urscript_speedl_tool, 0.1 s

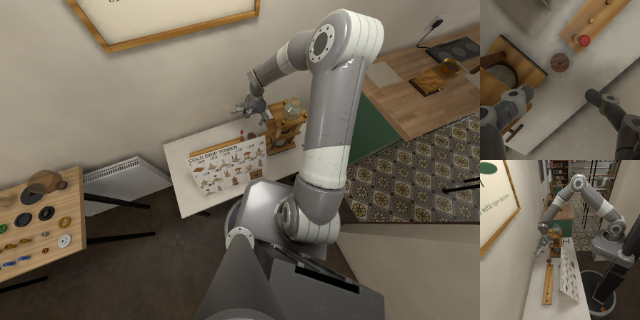R 78 780 558, 0 100 -1, -87 1 50, 71, tips 0 -48 176, 30 125 157, 0 46 178, -30 123 159. Base. Head 17 69. Camera 996, 0 93 36, 100 0 0

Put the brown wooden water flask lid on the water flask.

speedl(in_tool([-0.003, 0.001, 0.263, -0.01, -0.04, 0.08]), a=5)
rq_move(135)
set_thumb([0.000, 0.000, 0.000])
set_index([0.000, 0.000, 0.000])
set_middle([0.000, 0.000, 0.000])
set_ring([0.000, 0.000, 0.000])
set_base([0.000, 0.000, 0.00])
set_head([0.00, 0.00])
